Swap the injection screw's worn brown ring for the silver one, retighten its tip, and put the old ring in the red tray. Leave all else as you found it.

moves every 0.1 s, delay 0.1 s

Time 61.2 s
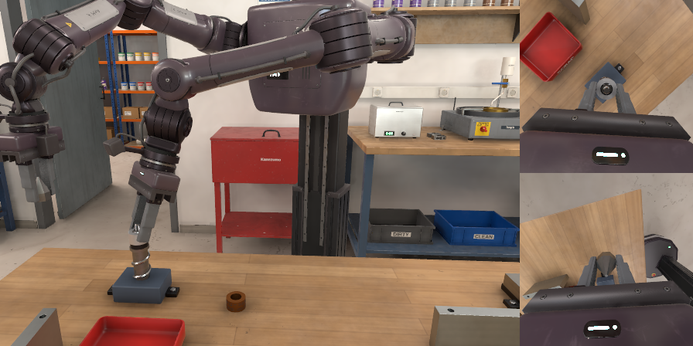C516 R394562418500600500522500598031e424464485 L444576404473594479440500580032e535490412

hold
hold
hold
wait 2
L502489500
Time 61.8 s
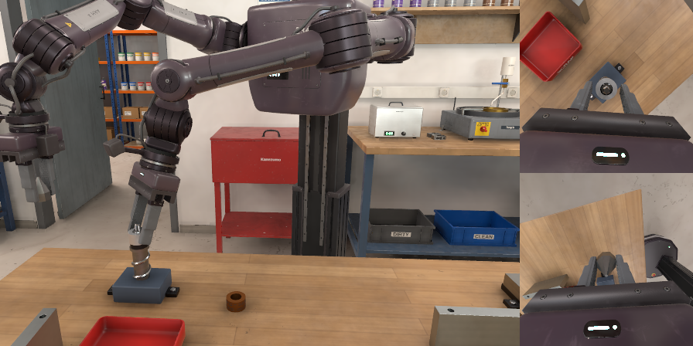C516 R394562418500600500522500598031e424464485 L444576404473594480440500580048e535490412

R503498501 L502479500
R512498498500496500500 L504471500e501483498
R522499495500492501500 L509469499500500500510
R535499492500488501500 L520481496499498501500
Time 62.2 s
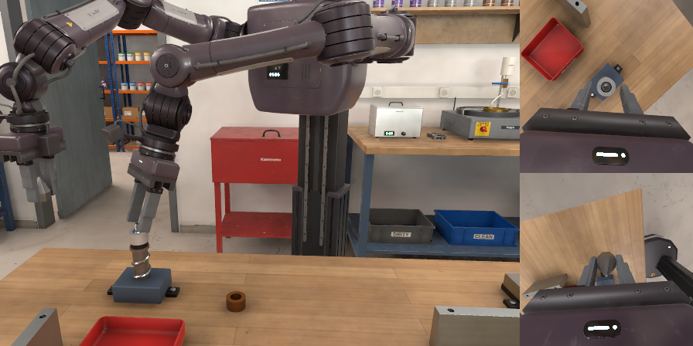C516 R396562418501600500519500598031e425464485 L444568404473594479440500580048e536485411

R544498489500484500500 L531498493498496503500
R548498487500482500500 L540509491497495504500
R548499487500482500500 L545514489497495504500
R547499487500483500500 L545516490497495504500e541507485
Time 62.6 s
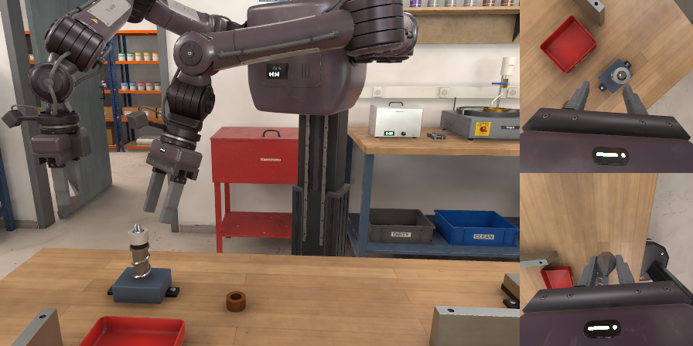C516 R416562412500600500493500600031e430460482 L459566400470592474436500577058e553485403

R547499488500483499500 L545517491497494504500e541506489
R546499489500483499500 L544518491496494504500e541509492
R544499489500483500500 L542521491496494503500e538510494
R534502491500484500500 L536528492497496502500e531512497
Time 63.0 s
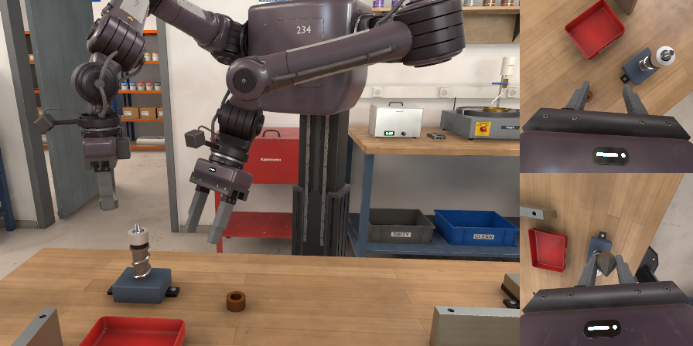C516 R434562407500600500470500595031e435458477 L476573396467589468430500571058e568488400

R522506495500486500500 L527534494498497502500
R511508498500487500500 L515531498
R503507500500488500500e510501493 L504522500
R500507502500490500500e511498494 L500512501
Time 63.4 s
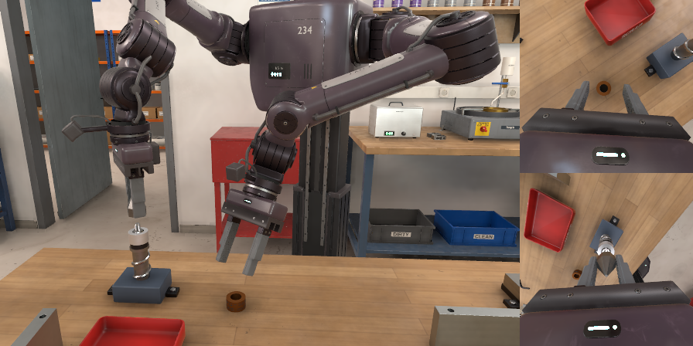C516 R445564404500600500449499586031e441458473 L489587393466587463426500568058e578494400

R500505502499492500500e509498495
R500502502e506500496
R500499502500499500500
hold
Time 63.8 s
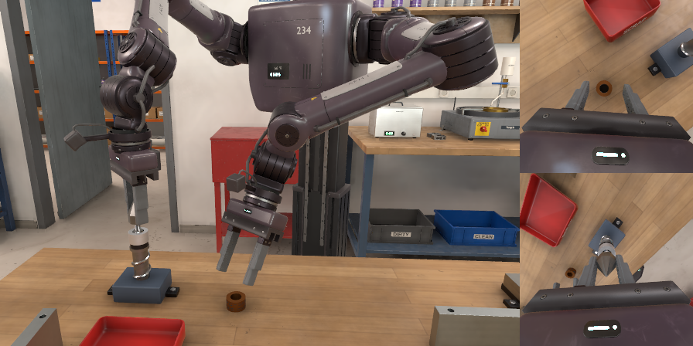C516 R445567404500600500439500579031e444457472 L489590393466587463426500568058e578495400

hold
hold
hold
R499499502
R498499502 L499499502
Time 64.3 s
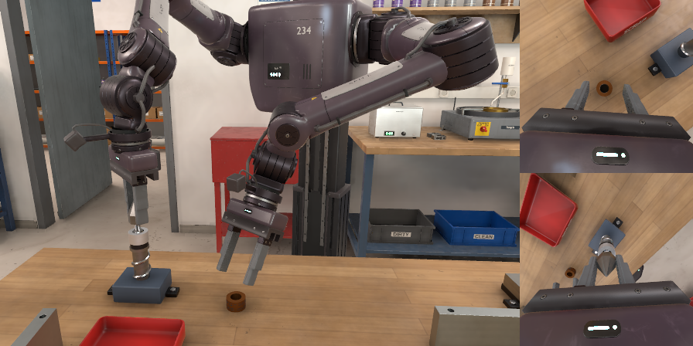C516 R445567404500600500439500579031e444457472 L489590393466587463426500568058e578495400

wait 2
R500499502
hold
R500500502
R500502501
